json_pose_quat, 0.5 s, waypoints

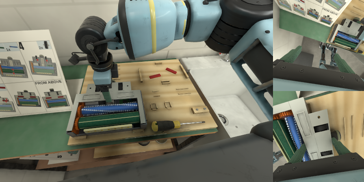R 483 36 81, 3 3 -100, 99 -10 2, 86. L 358 278 311, 0 0 -100, 0 -100 0, 110. Base. Head -12 52. Camera 199 -16 411, 60 -13 -79, -21 -98 0
{"right": {"position": [0.483, 0.036, 0.081], "rotation": [0.002, -0.740, -0.672, -0.021], "gripper": 0.086}, "left": {"position": [0.358, 0.278, 0.311], "rotation": [0.000, 1.000, 0.000, 0.000], "gripper": 0.110}, "base": [0.000, 0.000, 0.000], "head": [-0.210, 0.907]}

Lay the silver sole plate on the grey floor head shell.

{"right": {"position": [0.483, 0.036, 0.079], "rotation": [-0.014, -0.740, -0.672, -0.012], "gripper": 0.076}, "left": {"position": [0.357, 0.278, 0.311]}}
